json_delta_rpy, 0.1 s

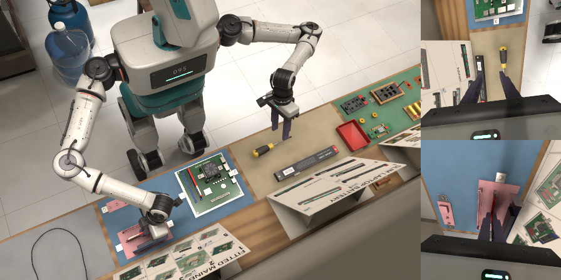R 513 -309 35, -1 -31 -95, 100 -1 0, 5. L 422 297 178, 34 5 -94, -94 -9 -34, 50. Base. Camera 770 -302 1335, -34 27 -90, 46 89 9

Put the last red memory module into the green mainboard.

{"right": {"position": {"x": -0.2, "y": -0.1, "z": 5.6}, "grip": 0.00}}
